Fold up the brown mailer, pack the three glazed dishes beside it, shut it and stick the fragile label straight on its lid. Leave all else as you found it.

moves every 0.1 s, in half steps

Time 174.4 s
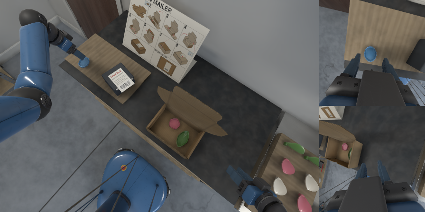C571 R578651234485581557593531481034e516617167 L404664371515597520580500440066e416602281

L492558506
L502532500
L502512498
L502504498500500500500
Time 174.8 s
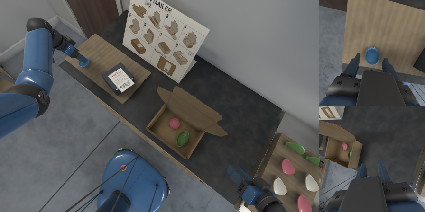C571 R579651234485581557593531481034e516617167 L404670371515597521580500440066e415601283

hold
hold
L502506500500500500512
L504514500
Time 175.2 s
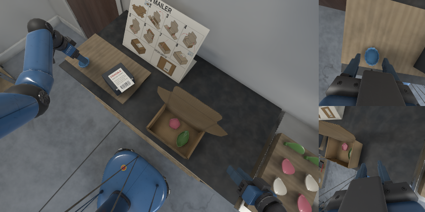C571 R578651234485581557593531481034e516617167 L404672371515597520580500440066e415601283

L504516500
L504518498
L502522498502500498500
L502526500
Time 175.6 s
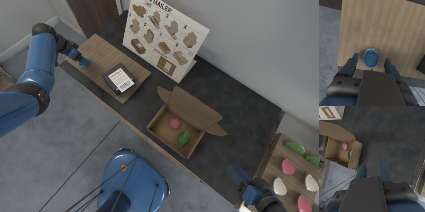C571 R579651234485581557593531481034e516617167 L405676371516596521580500440078e415600283

L500528500
L500526500
L500514500
hold
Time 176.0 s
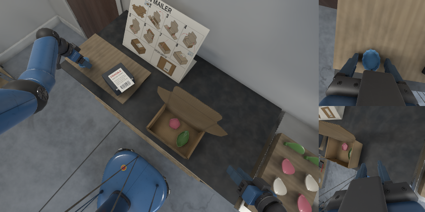C571 R579651234485581557593531481034e516617167 L405681371516596521580500440078e414599285

hold
L500500498500500500460
L500500500500500500460
L500500500500500500460
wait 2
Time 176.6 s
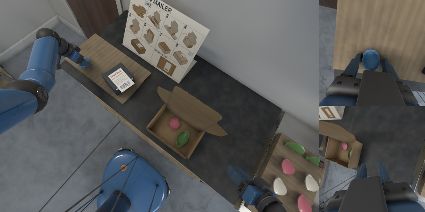C571 R579651234485581557593531481034e516617167 L405681371516596521580500440058e414599285

L500498500500500500460
L500500500500500500460
L500500500500500500490
L500498500500500500490
L500498500500500500490
hold
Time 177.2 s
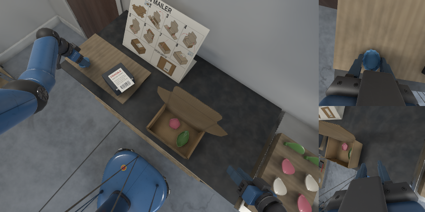C571 R579651234485581557593531481034e516617167 L405681371516596521580500440052e414599285

hold
L500498498
L500486498
L498470500
L498444500
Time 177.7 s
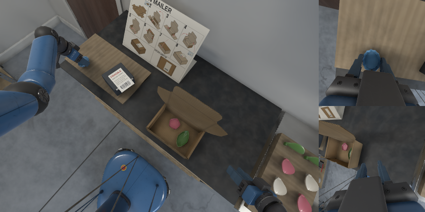C571 R579651234485581557593531481034e516617167 L405678371516596521580500440052e415600284

L500430500
L500454498
L500484500
hold
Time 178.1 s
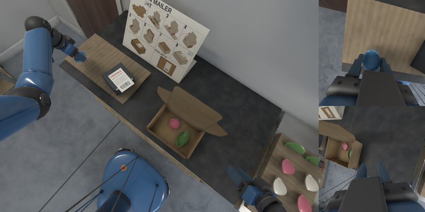C571 R579651234485581557593531481034e516617167 L405668371516596521580500440052e415601282

hold
hold
hold
L512462488
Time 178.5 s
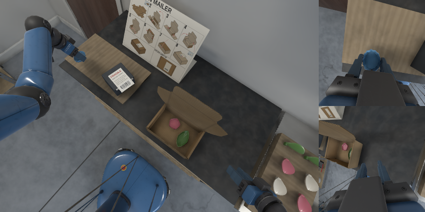C571 R579651234485581557593531481034e516617167 L405668371516596521580500440052e415601282

L529430475
L553448453
L574478436
L582494428498500500500
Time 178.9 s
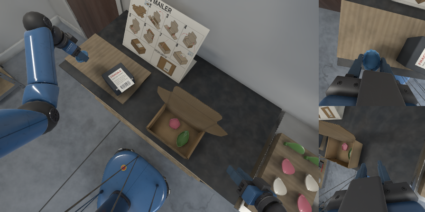C571 R579651234485581557593531481034e516617167 L416657362515596522580501441052e421608271

L582498428
L582502430
L582502428
L582500428
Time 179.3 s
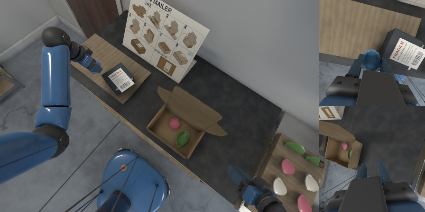C571 R579651234485581557593531481034e516617167 L434657346515597521580501441052e427614255

L582500428
L582502428
L582502430
L582500430
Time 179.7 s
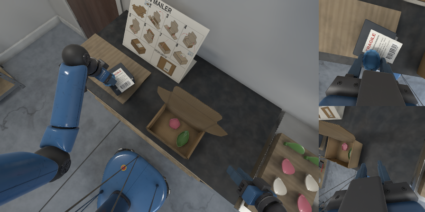C571 R579651234485581557593531481034e516617167 L452657330515597521580501441052e429616241

L582500430
L582500430
L580500428
L580500428
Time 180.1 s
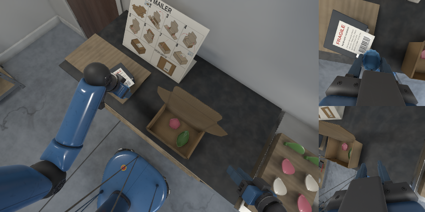C571 R579651234485581557593531481034e516617167 L470657315515597521581501441052e427617232

L582500430
L582500430
L582500430
L584500430
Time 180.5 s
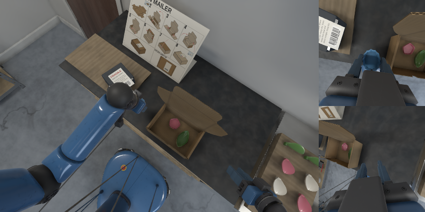C571 R579651234485581557593531481034e516617167 L488657299515597521581501441052e425617230

L584500430
L582504430
L580508432
L576520438
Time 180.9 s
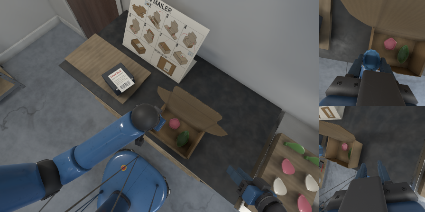C571 R579651234485581557593531481034e516617167 L506658284515597521580500441052e429617233

L563538446
L539562467
L514580488
L502578500
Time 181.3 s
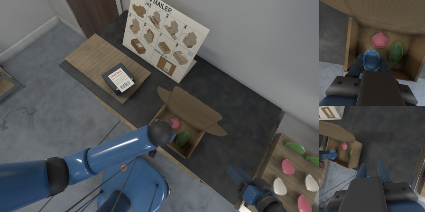C571 R579651234485581557593531481034e516617167 L515671276515597521580500441052e432617234

L498564502
L498546500
L500532500
L500516500
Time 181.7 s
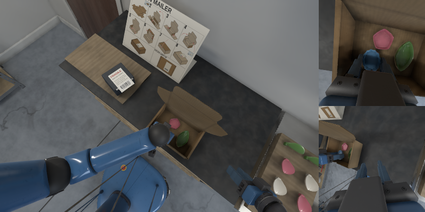C571 R578651234485581557593531481034e516617167 L515682276516597521580500441052e432617234

L500504500
hold
hold
R500500500500500500536 L500500500500500500515
hold
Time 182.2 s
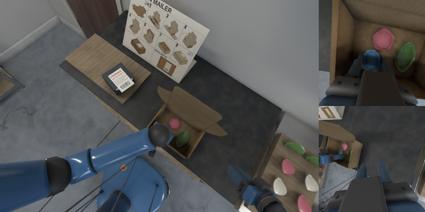C571 R579651234485581557593531481035e516617167 L515683276516597521580500441052e432617234

hold
hold
hold
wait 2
L500498500
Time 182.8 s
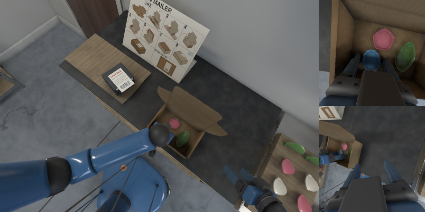C571 R579651234485581557593531481070e516617167 L515683276516597521580500441067e432617234

R502496510500508510500 L500486500
R505494526499522528500 L500464500
R509492536499530540500 L500440500
R509492540497532544500 L500416500
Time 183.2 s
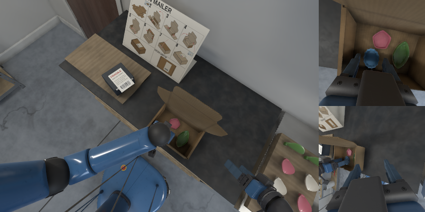C571 R580650239479578559582547468070e521616170 L515675276516597521580500440067e432617234

R509492540495532544500 L496410504496492496500
R507492538493532546500 L488422512486478490500
R507492538493530546500 L480440520474464485500
R507492538491528546500 L475456523468454481500
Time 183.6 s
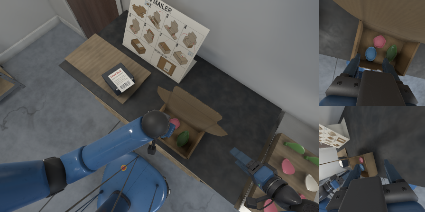C571 R581649247468572562556567450070e530614175 L514659278519597516586491450067e431617234

R507492536489528546500 L473466527466450479500
R507492536487526546500 L471468529465450477500
R507490534485524546500 L473466529465452477500
R509490532483524546500 L473464529464452479500
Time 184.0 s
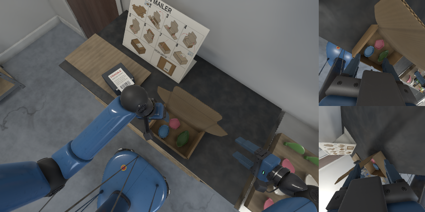C571 R583647256455564563513574434070e539611181 L507650285535594498594465497067e429617234

R507492532481524546500 L475462531462452479500
R505492532481522546500 L479458536460454479500
R505492530479518548500 L485454540459458477500
R507492528477518547500 L493450542457460477500
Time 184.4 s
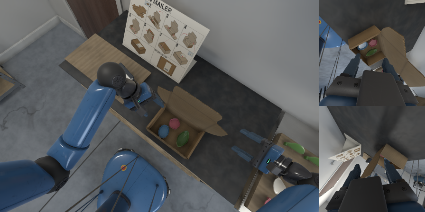C571 R585645263444555562476561424070e549606187 L502641292554583486580456541067e430617237

R507492526475516545500 L505446544453466477500
R503494522473512543500 L517442544449474477500
R504494518473512545500 L529442543442482481500
R504492516471512545500 L537444539438490482500
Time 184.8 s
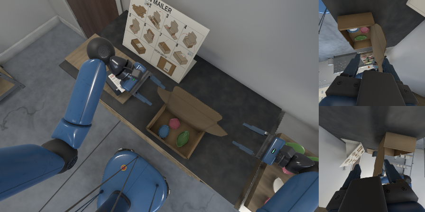C571 R586644268432545559450531419070e559598194 L505628302571563469561468573067e435615250

R502494518473508541500 L539446533438498484500
R498494520477508537500 L539448527438502488500
R488498520481506528500 L546466509450502493500
R473504523492502512500 L559498479472502497500
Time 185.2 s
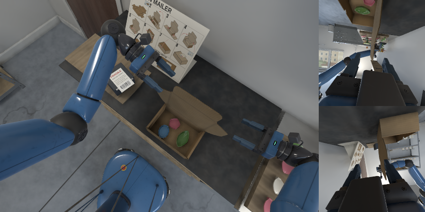C571 R585643273424535555441500419070e568587202 L515618308575537446559498581067e441609266

R465506523 L563518458
R463506521 L559524451
R474504515 L545520461
R486502510 L524512481
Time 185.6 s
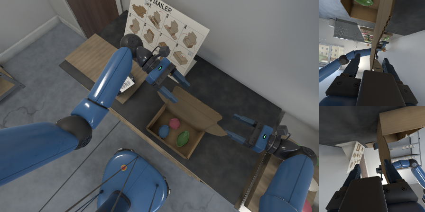C571 R578644278424534555441499419070e563591203 L528622299575535444560501580067e445610263

L508506494
hold
hold
hold
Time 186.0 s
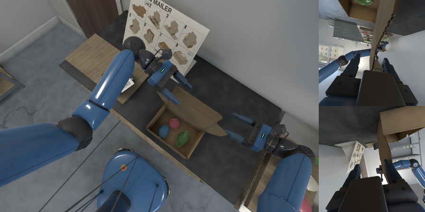C571 R577644279424534555441499419070e563591203 L529623298575535444559501580067e445610262

hold
hold
L500500500498500500460
L500500502498500500460
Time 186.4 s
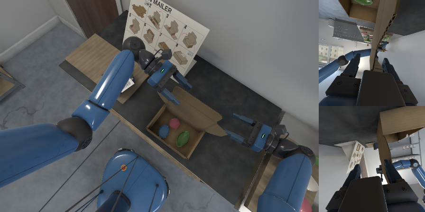C571 R577644278424534555441499419070e563591203 L529623298575535444559501580067e445610262

L500500502500500500460
L500498500500500500460
L500498500500500500460
L500500500500500500472
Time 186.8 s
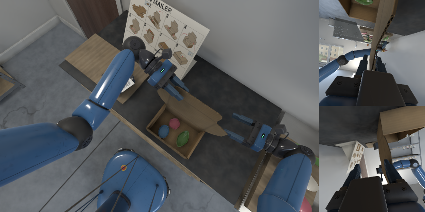C571 R577644278424534555441499419070e563591203 L529623299575534444559502580027e445610263

hold
R498500498
R488500484502502498500 L498502496504500498500
R477498469504502498500 L496504492506500496500
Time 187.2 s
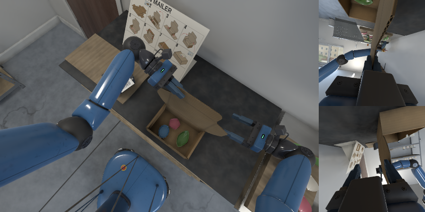C571 R577644277425535556440500420070e560594201 L529623298575534444559500580007e445610262

R463498463
R455498469502500500500 L498504496
R448500481 L500504500500500500500
R446502495
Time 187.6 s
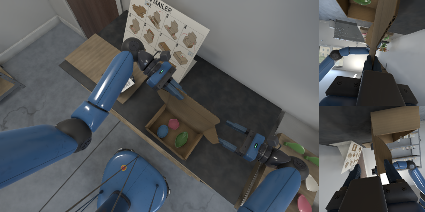C571 R568644270425534557440502420070e549605192 L528623297575535444561498580007e444610262

R446502507
R448502519
R453502531
R459500539500498500500
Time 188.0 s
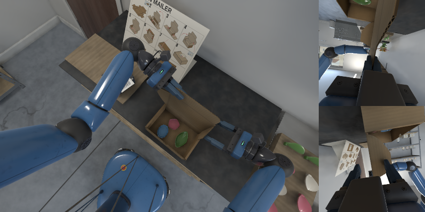C571 R557644274425534557440502420070e541608190 L528623297575534444560498580007e444610262

R463494541500494500500
R467490535500488500500
R479492522
hold
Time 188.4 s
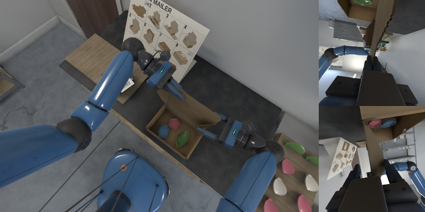C571 R550643281421534551446502416070e541607195 L528623298576534444560498580007e444610261

hold
hold
L500500500
hold
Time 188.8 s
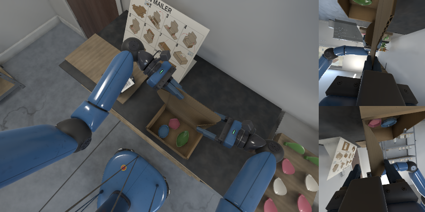C571 R550643281422534552445502416070e541607195 L528623298576534444560498580007e444610261

hold
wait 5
R500500500500500500460 L500500500500500500517
R502500500500500500460 L500500498
R502500500500500500460 L502502498
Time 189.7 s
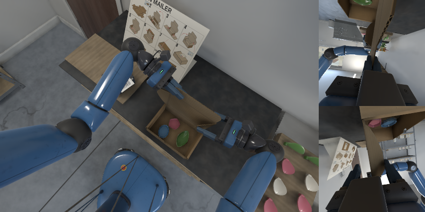C571 R550643281421534552446502416071e541607195 L528623298576534444560498580007e444610261

hold
R500500500500500500460
R500500500500500500460
R498500500500500500490
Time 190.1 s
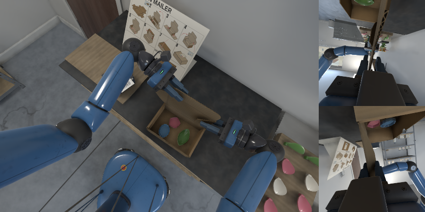C571 R550643281421534552446502416013e541607195 L529623298576534444560498580024e444611261

R498500500500500500490
R498500500500500500490
hold
hold
